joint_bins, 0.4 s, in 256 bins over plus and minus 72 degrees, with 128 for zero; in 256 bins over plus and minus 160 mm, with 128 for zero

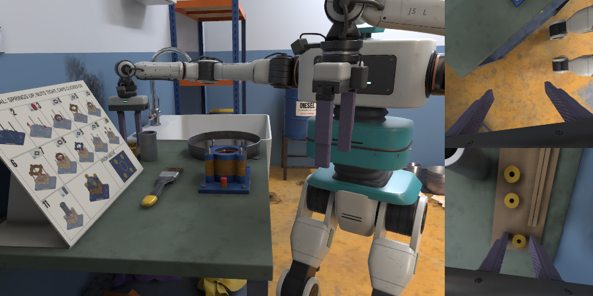R joints 98 95 -93 66 -93 94 -60, 296 -714 25, 0 0 -100, 51 -86 0, 43. L joints 106 22 -86 92 106 -99 -19, 443 66 144, 0 0 -100, -100 1 0, 106. Torso joints 300. Base. Camera 1064 267 331, -77 -58 -27, -59 80 -2

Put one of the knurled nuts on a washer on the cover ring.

128 128 128 128 128 128 129 6 128 128 128 128 128 128 128 211 128 128 128 128
